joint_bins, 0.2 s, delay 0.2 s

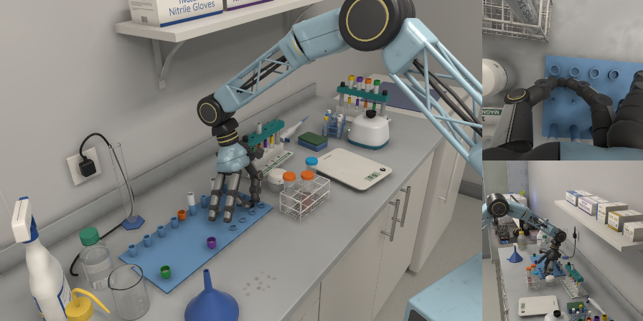R joints -12 46 14 83 -10 73 -82, 695 238 933, -32 -12 -94, -34 94 -1, 15, tips 0 -22 176, 30 125 157, 0 16 178, -30 124 158. Torso joints 481. Base. Camera -106 710 1592, 76 -43 -50, -52 -85 -5

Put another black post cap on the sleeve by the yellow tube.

131 123 128 124 134 136 133 1 128 125 129 128 123 132 128 133 130 128 124 131 128 128 128 128
